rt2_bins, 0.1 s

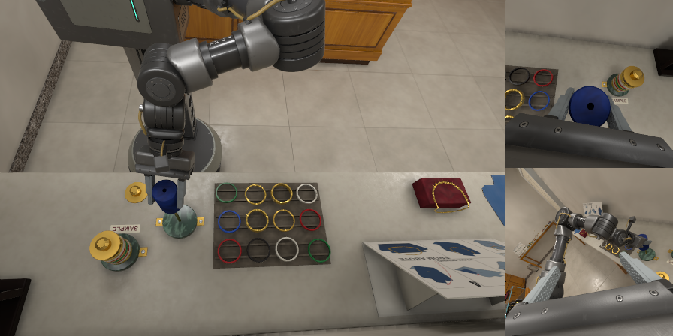R 330 65 515, 22 88 -42, 83 -39 -39, 110. L 594 224 179, 61 -3 -79, -6 -100 0, 54. Base. Camera 790 378 765, -45 6 -89, -5 99 9

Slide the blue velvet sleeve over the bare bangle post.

0 128 128 128 128 128 128 0 131 129 127 128 128 128 143 128 128 128
